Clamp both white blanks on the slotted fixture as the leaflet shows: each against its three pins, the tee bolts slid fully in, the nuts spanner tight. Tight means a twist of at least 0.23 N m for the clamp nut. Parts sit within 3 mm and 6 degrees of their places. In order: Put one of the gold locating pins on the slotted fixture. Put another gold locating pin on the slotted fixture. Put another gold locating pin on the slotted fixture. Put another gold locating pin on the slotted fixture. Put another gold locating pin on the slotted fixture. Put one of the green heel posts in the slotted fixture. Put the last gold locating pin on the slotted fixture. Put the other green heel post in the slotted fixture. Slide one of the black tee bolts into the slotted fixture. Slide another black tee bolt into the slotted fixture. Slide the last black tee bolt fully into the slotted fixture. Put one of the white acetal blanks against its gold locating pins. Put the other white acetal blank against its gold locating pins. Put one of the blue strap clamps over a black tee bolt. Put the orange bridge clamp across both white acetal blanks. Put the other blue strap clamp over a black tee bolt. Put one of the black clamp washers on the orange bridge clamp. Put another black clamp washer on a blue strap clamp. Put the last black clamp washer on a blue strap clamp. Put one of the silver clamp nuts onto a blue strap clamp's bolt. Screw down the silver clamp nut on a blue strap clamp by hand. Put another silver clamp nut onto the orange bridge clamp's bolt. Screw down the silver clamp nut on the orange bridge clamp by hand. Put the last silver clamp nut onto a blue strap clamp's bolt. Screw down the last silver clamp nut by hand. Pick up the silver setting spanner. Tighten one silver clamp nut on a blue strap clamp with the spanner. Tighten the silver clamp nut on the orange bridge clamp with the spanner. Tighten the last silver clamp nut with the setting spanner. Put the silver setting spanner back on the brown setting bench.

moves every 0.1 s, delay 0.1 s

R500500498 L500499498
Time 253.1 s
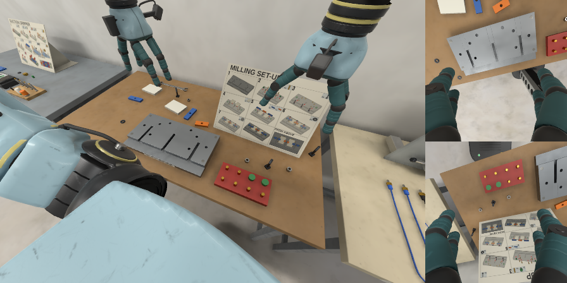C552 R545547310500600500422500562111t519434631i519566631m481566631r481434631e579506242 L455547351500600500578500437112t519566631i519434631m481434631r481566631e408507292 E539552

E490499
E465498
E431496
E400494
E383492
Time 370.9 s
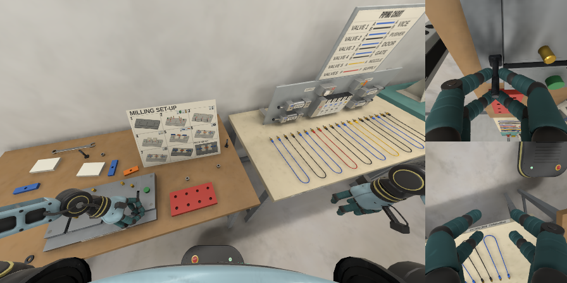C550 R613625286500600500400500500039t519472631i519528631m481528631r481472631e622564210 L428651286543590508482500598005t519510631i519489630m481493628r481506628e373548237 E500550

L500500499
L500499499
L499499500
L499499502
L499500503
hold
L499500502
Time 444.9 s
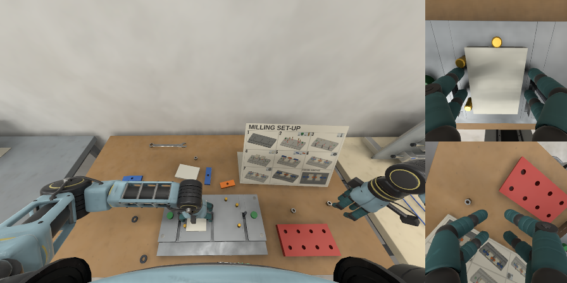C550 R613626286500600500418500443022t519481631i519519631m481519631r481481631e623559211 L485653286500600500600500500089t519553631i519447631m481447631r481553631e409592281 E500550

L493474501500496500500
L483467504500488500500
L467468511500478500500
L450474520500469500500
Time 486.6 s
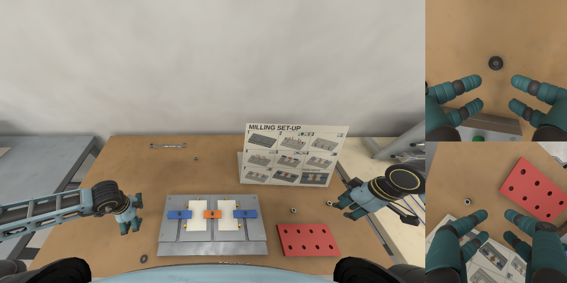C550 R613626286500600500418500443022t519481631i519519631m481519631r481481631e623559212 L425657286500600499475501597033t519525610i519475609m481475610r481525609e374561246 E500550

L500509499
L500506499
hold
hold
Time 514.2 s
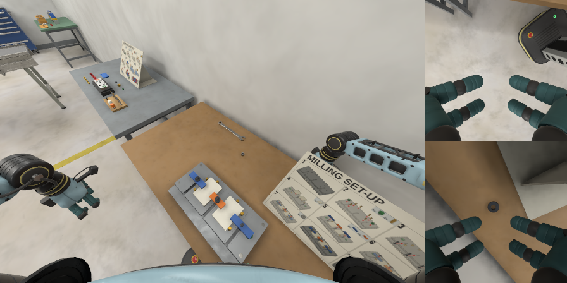C550 R613648330500600500403500476032t519475609i519524609m481525609r481476609e623560261 L396626290501600501578500437029t519523609i519477609m481477609r481523609e375549218 E500550

L487500494500497501500
hold
hold
hold
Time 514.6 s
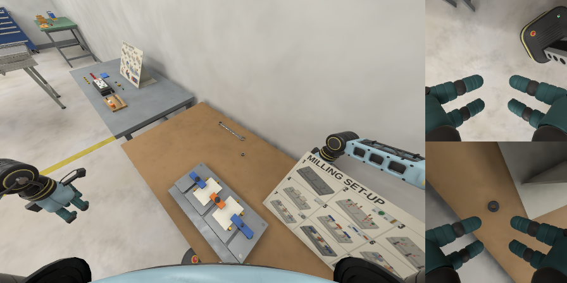C550 R613648330500600500403500476032t519475609i519524609m481525609r481476609e623560261 L388626287500600500581500442029t519523609i519477609m481477609r481523609e376548214 E500550

hold
hold
hold
R501499499
L501499499
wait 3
R500500500
Re499494505
Re499489506
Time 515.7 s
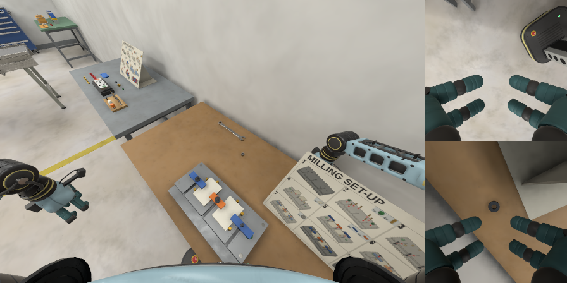C550 R613648330500600500403500476032t519475609i519524609m481525609r481476609e623560261 L389626287500600500582501442029t519523609i519477609m481477609r481523609e376548214 E500550

Re498484510
R500499499e498483509
Re497481510
Re496481513
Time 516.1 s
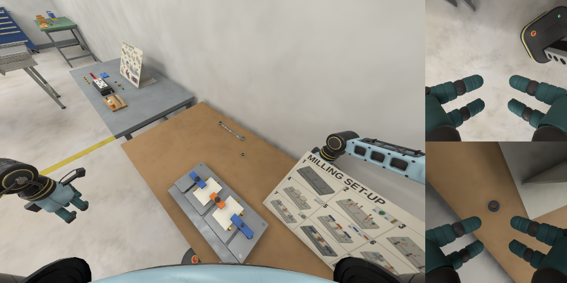C550 R613648330500600500403500476032t519475609i519524609m481525609r481476609e622556263 L389625287500600500582500442029t519523609i519477609m481477609r481523609e376548214 E500550

Re494479514 Le500496501
Re491478515
Re493481512
hold
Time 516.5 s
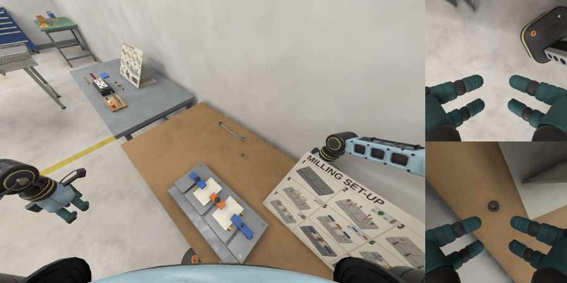C550 R613649330500600500403500476032t519475609i519524609m481525609r481476609e621550267 L389626287500600500582501442029t519523609i519477609m481477609r481523609e376548214 E500550

hold
L500500498
hold
hold
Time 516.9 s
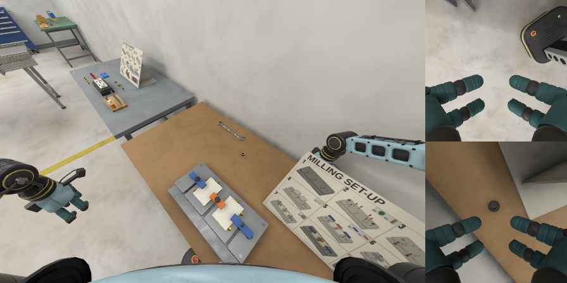C550 R614648330500600500403500476032t519475609i519524609m481525609r481476609e620547269 L389625287500600500582501442029t519523609i519477609m481477609r481523609e377548214 E500550

hold
R501503504
R501508507
R501517508e493513514
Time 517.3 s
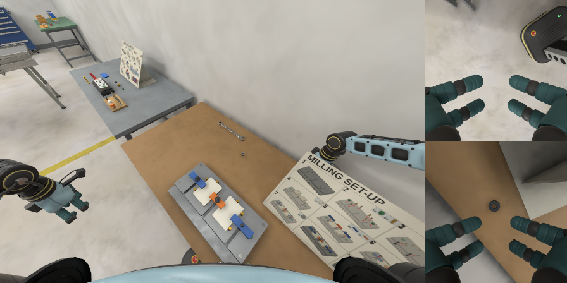C550 R614648331500600500403500476032t519475609i519524609m481525609r481476609e620547269 L389626287500600500582501442029t519523609i519477609m481477609r481523609e377548214 E500550

R501526506e493519513 Le499501500
R501532504e493524510
R501535501e493526509
R501535500e492526509
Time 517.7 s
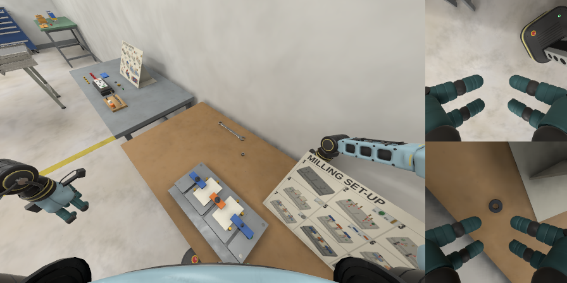C550 R614656333500600500403500476032t519475609i519524609m481525609r481476609e617552273 L389626286500600500582500442029t519523609i519477609m481477609r481523609e377549214 E500550

R500533499e493527506
R500526499e494521504
R500519499e496517502
hold
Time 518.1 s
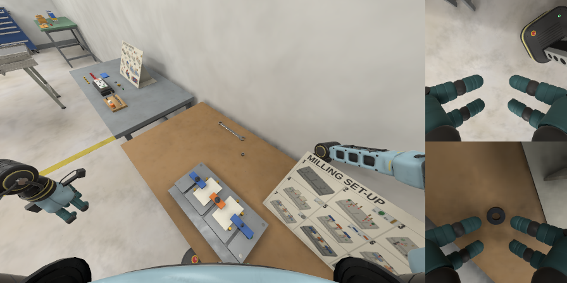C550 R614666333500600500403500476032t519475609i519524609m481525609r481476609e615560276 L389626286500600500582500442029t519523609i519477609m481477609r481523609e377549214 E500550

hold
R500501499
R500501499500501500500
hold
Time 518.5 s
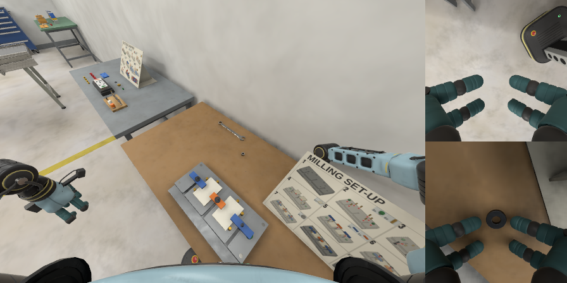C550 R614668333500600500403500476032t519475609i519524609m481524609r481476609e615562276 L389626287500600500582500442029t519523609i519477609m481477609r481523609e377549214 E500550

hold
Rt500505500i500495500m500495500r500505500
hold
Rt500505500i500495500m500495500r500505500
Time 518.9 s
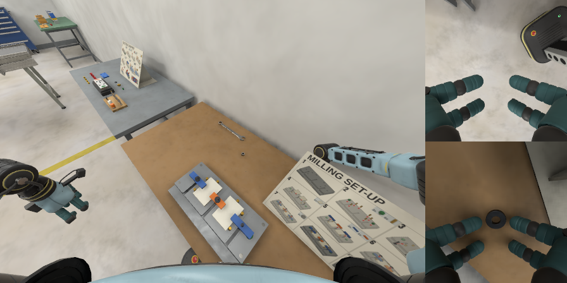C550 R614668333500600500403500477028t519478609i519522609m481523609r481478609e615562276 L389626287500600500582500442029t519523609i519477609m481477609r481523609e377549214 E500550

Rt500505500i500495500m500495500r500505500
Rt500505500i500495500m500495500r500505500
Rt500505500i500495500m500495500r500505500
Rt500499500i500501500m500495500r500505500
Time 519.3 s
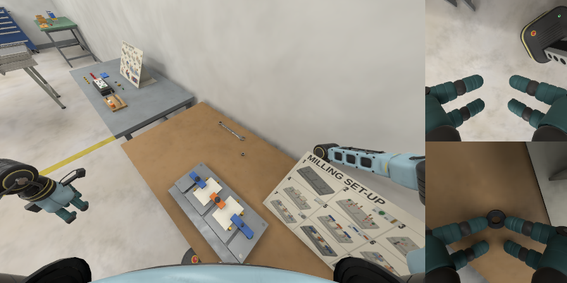C550 R614668333500600500403500477017t519483609i519517609m481517609r481483609e615562276 L389626287500600500582500442029t519523609i519477609m481477609r481523609e377549214 E500550

Ri500501500m500495500r500505500
Rm500495500r500505500
Rm500495500r500505500
Rm500495500r500505500
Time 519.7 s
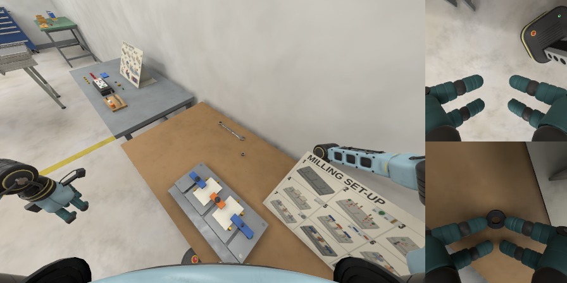C550 R614668333500600500403500477018t519482609i519517609m481512609r481488609e615562276 L389626287500600500582500442029t519523609i519477609m481477609r481523609e377549214 E500550

Rm500495500r500505500
Rm500495500r500505500
Rt500501500i500498499m500499499r500501499
Rt500503499i500496498m500498497r500502497
hold
Ri500496499m500497498r500503498
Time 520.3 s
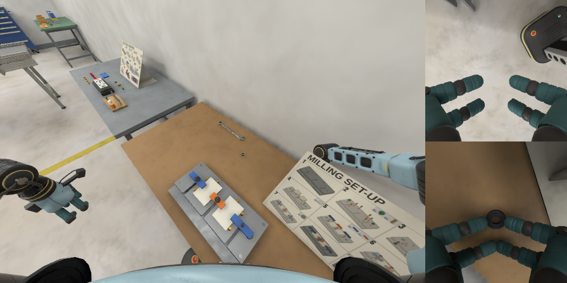C550 R614668333500600500403500477018t519483609i519517609m481507609r481493609e615562276 L389626287500600500582500442029t519523609i519477609m481477609r481523609e377549214 E500550

Rt500502499i500496499
R501499499
R501498499e502503496
R501498499e502504497
R501498499t500502500i500497499m500497498r500503498e502503496
R501496499m500496498r500504498
